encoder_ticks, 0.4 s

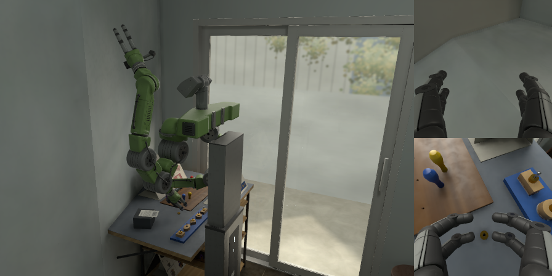R joints -20 -36 52 69 27 -138 -88, 294 -228 46, -21 -52 -83, -93 38 0, 29, tips 18 -22 131, 18 22 130, -18 22 131, -18 -22 130. L joints 85 47 86 63 -99 51 -135, 262 287 1101, 66 -31 68, 26 -76 -60, 126, tips 18 74 147, 18 -74 147, -18 -74 147, -18 74 147. Torso joints 816. Base. Camera -709 1454 1099, 42 -86 -28, -90 -44 2
1819,1639,2639,2838,2357,475,1044,29,18,-22,131,18,22,130,-18,22,131,-18,-22,130,3015,2581,3032,2769,916,2626,509,126,18,74,147,18,-74,147,-18,-74,147,-18,74,147,816,0,0,2048

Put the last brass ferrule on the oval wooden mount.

1814,1649,2619,2834,2339,501,1036,29,18,-22,131,18,22,131,-18,23,131,-18,-23,131,3014,2581,3032,2769,916,2626,509,126,18,74,147,18,-74,147,-18,-74,147,-18,74,147,816,0,0,2048
